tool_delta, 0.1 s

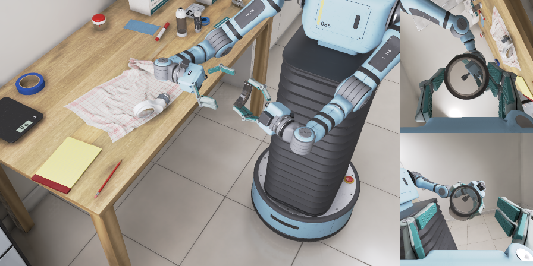R 57 904 1014, 86 -8 -51, -48 26 -84, 116. L 122 912 987, -62 -2 79, -37 89 -26, 85. Camera 1946, -2 74 68, 100 2 0

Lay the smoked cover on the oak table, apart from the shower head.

R500497531498501488487 L500500500500500500491
